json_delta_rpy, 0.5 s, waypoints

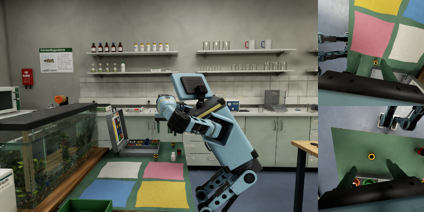R 345 -232 132, 0 0 -100, -36 93 0, 85. L 400 199 254, 1 -1 -100, 100 -1 1, 55. Base. Camera 313 1511 579, 9 -99 -12, -100 -9 -1

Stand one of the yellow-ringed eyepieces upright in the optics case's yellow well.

{"right": {"position": {"x": 0.2, "y": 3.7, "z": -88.9}, "rotation": {"roll": 0.3, "pitch": -0.2, "yaw": 0.4}, "grip": 0.48}, "left": {"position": {"x": -0.1, "y": -0.2, "z": 0.1}}, "base": {"forward": 0.0, "left": -0.1, "turn_left": 0.0}}
